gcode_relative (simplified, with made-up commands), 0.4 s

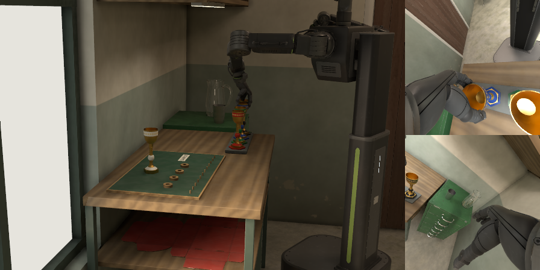R 441 -340 1185, 0 0 -100, 97 26 0, 81, tips 13 -10 103, 18 89 104, 3 90 105, -11 90 102, -24 88 86. L 487 139 945, 9 34 -94, 23 91 35, 51, tips 13 -9 105, 20 -72 105, 5 -72 105, -8 -36 47, -18 -35 43. Base. Camera -1011 2184 1394, 63 -74 -23, -76 -65 1

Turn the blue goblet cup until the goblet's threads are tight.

T2 G91 G1 X0.7 Y-1.3 Z-0.1 A-0.1 B-0.2 C-50.5 S35.3
T2 M100 (thumb) 0.5 -2.6 -0.7
T2 M100 (middle) -0.4 1.5 -0.9
T2 M100 (ring) 0.1 -0.8 -0.1
